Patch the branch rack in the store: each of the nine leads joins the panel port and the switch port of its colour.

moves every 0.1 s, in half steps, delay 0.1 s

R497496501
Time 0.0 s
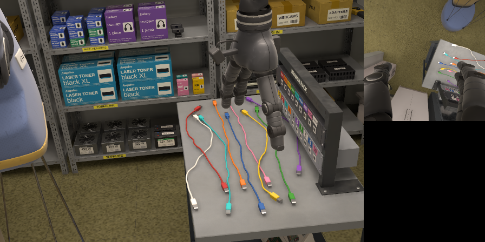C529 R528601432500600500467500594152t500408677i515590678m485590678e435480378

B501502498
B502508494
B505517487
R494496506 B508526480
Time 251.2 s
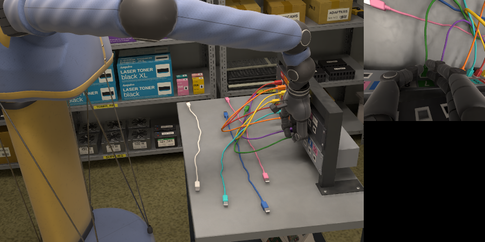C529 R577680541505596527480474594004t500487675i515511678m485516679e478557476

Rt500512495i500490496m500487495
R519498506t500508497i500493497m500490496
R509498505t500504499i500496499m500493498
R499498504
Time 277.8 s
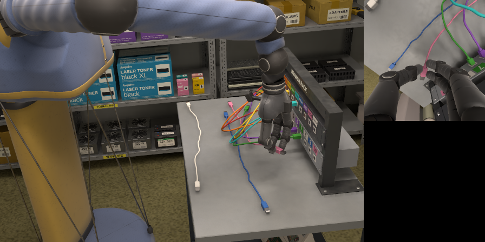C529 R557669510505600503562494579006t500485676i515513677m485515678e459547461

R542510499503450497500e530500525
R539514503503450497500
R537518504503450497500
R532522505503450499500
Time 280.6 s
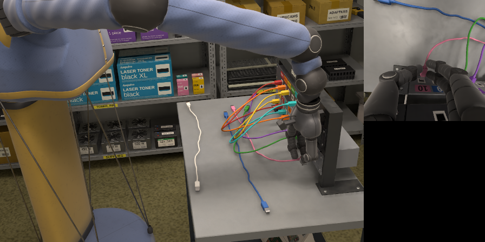C529 R575680510502599516479484596006t500485676i515513677m485515678e474550473

R505496504496500499500
R505496504494500498500
R505496504
R505496504496500501500
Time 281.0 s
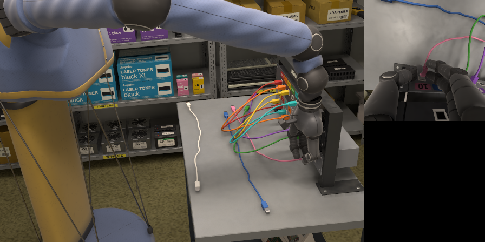C529 R577680510502599514479487597006t500485676i515512677m485515678e475550474

hold
hold
hold
R505496504t500513495i500492497m500487495
R509496505i500491497
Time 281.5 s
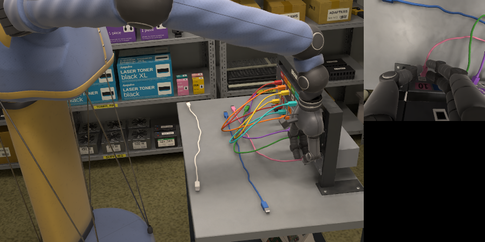C529 R577680510501599512479488597006t500485676i515512677m485515678e476549476

R513496506499500496500t500514494
R517496506501500492500i500490496m500486495
R517496506501500490500
R520496504501500490500
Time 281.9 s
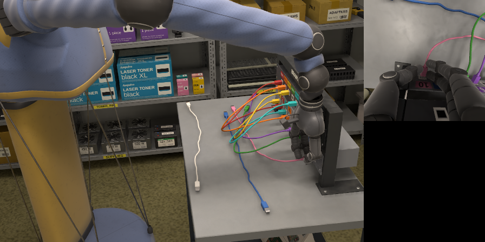C529 R578680510503599513479488597005t500486676i515513677m485515679e476550476

R521496505499500491500
R523496506499500491500
R521496507
R521496505
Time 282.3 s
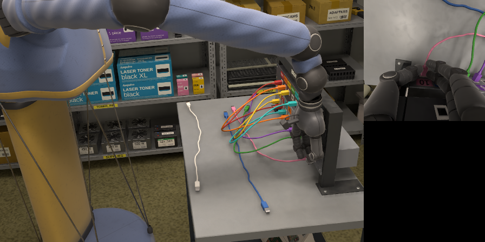C529 R579680510507599513478489597005t500486676i515512677m485515679e475551474

R521498505
R519498506
R511496506500500494500
R503496505
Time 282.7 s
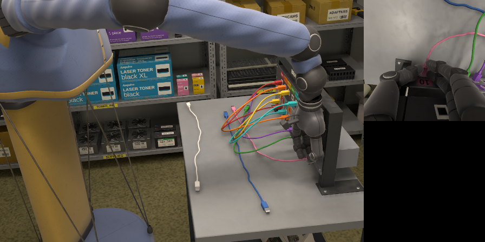C529 R580680510507599513478489597005t500486676i515513677m485515679e475551474

R496498505
R494498504e492496493
Re497500497
hold
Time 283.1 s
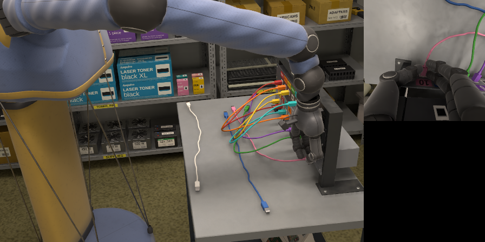C529 R579680510509599513478489597005t500486676i515512676m485515679e473550472

hold
hold
R497496501500500500500
hold
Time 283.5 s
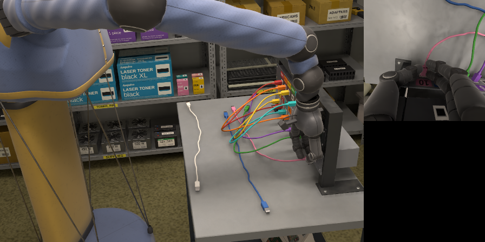C529 R579680510510599513478490597005t500485676i515512676m485515679e473550472

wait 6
Rt500514494i500491497m500487494
Rt500508496i500496498m500492496
Rt500498499i500504500m500501498
Rt500492500i500509501m500506499
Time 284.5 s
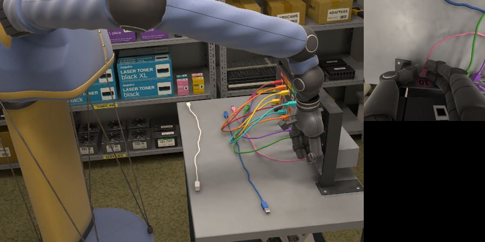C529 R579680510509599513478489597006t500485676i515512677m485515679e473550472

Rt500492501i500510502m500507500
Rt500493501i500508502
Rt500497501i500503501m500502500
hold
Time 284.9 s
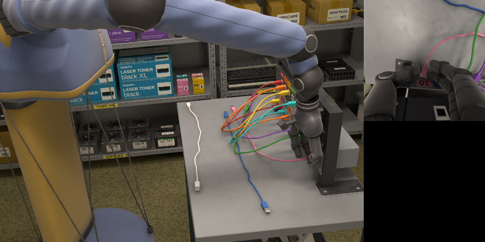C529 R579680510509599513478489597020t500478676i515521678m485521678e472549472

R499496504t500501500
R498490506t500501500i500499500
R496482507
R490468505
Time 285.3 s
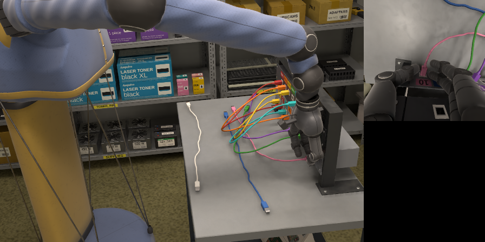C529 R579679510509599513478489597023t500477677i515522678m485522678e472549472

R480458502500502500500
R465450497500508500500
R453452488498520499500
R445466475497536501500
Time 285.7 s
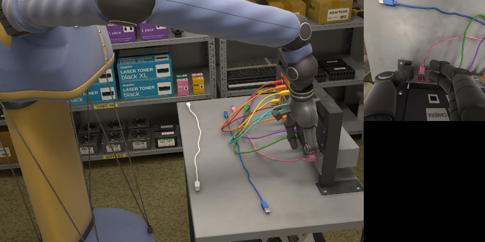C529 R574671509511599512482490598022t500477677i515522678m485522678e468545469

R439482461496550505500e454500461
R443492451498558506500e457504464
R445496450498560506500e457510464
R446500448496562505500e460514468
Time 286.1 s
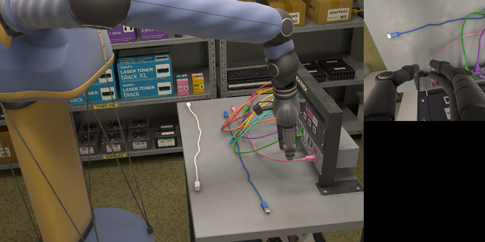C529 R562667501512599506518492598022t500477677i515522678m485522678e457544460

R446502446496562505500e463514471
R446508446498562506500e468518475
R450518449500562506500e472524476
R455532453499562508500e481532481
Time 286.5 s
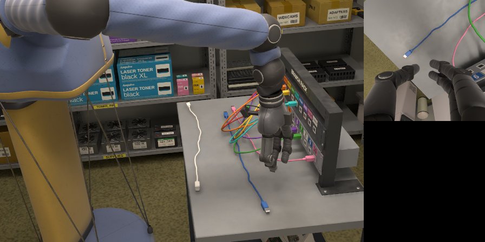C529 R551669489510600500559494580022t500477677i515522678m485522678e448546453

R461544459499560508500e490536486
R470552471498560506500e504540495
R481552481498560506500e511540499
R489544490501556504500e514536503
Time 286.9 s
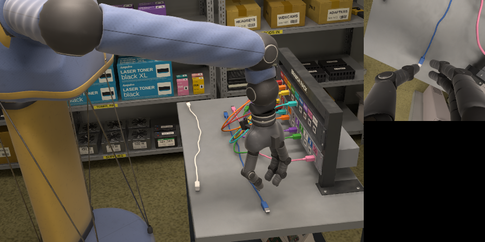C529 R544679481504600496588498547022t500477677i515522678m485522678e444552450

R492534497501546504500
R496524501501532503500
R499516504500520500500
R499506502500510500500
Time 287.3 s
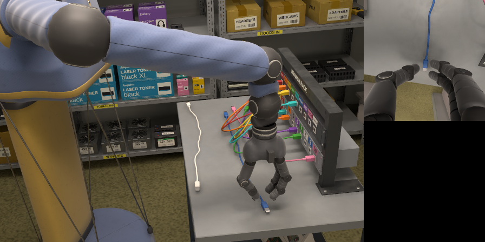C529 R542687480500600497598500519022t500477677i515522678m485522678e447558450

R499502504
hold
hold
R497496501
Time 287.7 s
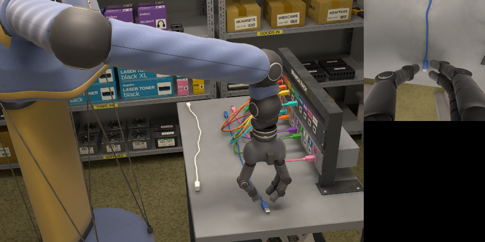C529 R543688480500600497599500516022t500477677i515522678m485522678e447559450

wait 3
R499502508
R499508515
R499520515
R500526513
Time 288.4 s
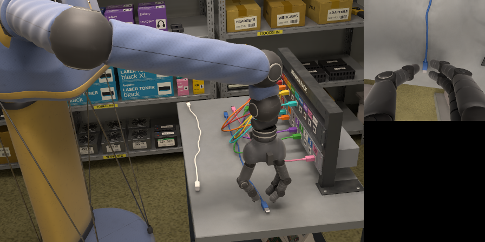C529 R543688480500600497599500516022t500477677i515522678m485522678e448560451

R499526508
R501518504
R499510502
R497504501
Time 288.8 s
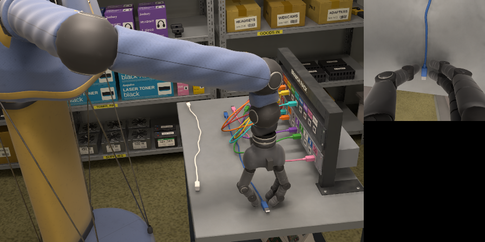C529 R543694482500600497599500516022t500477677i515522678m485522678e449563451

R497502503500502500500i500501500
hold
hold
Rt500504500i500497500m500496500
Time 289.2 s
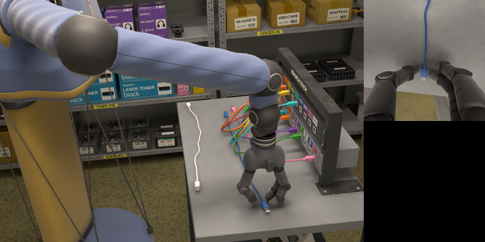C529 R543695482500600497599500515022t500477676i515521678m485522678e449563451

R497504501i500496500
Rt500505500m500495500
Rt500505500i500496500m500495500
Rt500505500i500496500m500495500
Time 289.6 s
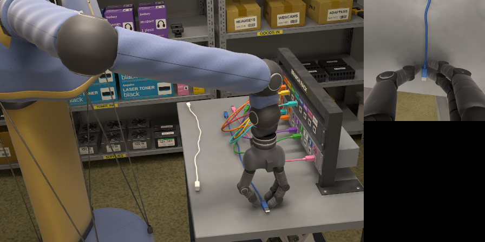C529 R543695482500600497599501515016t500479677i515518678m485518678e450563451

Rt500505500i500496500m500496500
R501504503t500506500i500496501m500499500
Rt500505498i500499500m500497499
Rt500509496i500496498m500493497
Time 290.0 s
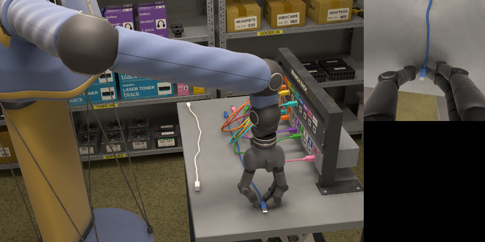C529 R542694482499600497599501515011t500481677i515515678m485514678e450563452

Rt500514494i500492496m500488496
Ri500492497
hold
hold
